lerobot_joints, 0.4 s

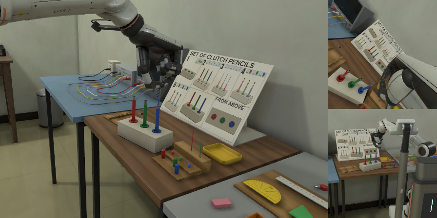R joints -38 -10 94 -41 67 -2, 517 273 191, 18 -14 -97, 91 40 11, 0, tips 23 56 154, 26 75 156, 10 63 94, -14 59 83, -31 58 76. Torso joints 162. Camera 249 -454 388, 34 89 -32, 94 -34 6
{"j1.pos": -38.3, "j2.pos": -10.4, "j3.pos": 93.6, "j4.pos": -41.1, "j5.pos": 67.3, "j6.pos": -1.9, "grip.pos": 0, "thumb_x.pos": 23.4, "thumb_y.pos": 56.0, "thumb_z.pos": 153.8, "index_x.pos": 26.5, "index_y.pos": 75.0, "index_z.pos": 156.4, "middle_x.pos": 9.5, "middle_y.pos": 62.6, "middle_z.pos": 93.9, "ring_x.pos": -14.5, "ring_y.pos": 59.1, "ring_z.pos": 83.5, "little_x.pos": -30.6, "little_y.pos": 58.0, "little_z.pos": 75.7, "t1.pos": 161.9}

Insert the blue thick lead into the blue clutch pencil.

{"j1.pos": -38.2, "j2.pos": -11.5, "j3.pos": 99.4, "j4.pos": -40.6, "j5.pos": 61.9, "j6.pos": 2.0, "grip.pos": 0, "thumb_x.pos": 23.6, "thumb_y.pos": 58.6, "thumb_z.pos": 152.9, "index_x.pos": 26.7, "index_y.pos": 72.4, "index_z.pos": 154.9, "middle_x.pos": 9.5, "middle_y.pos": 62.6, "middle_z.pos": 93.8, "ring_x.pos": -14.8, "ring_y.pos": 59.5, "ring_z.pos": 83.3, "little_x.pos": -29.8, "little_y.pos": 57.9, "little_z.pos": 75.4, "t1.pos": 161.9}
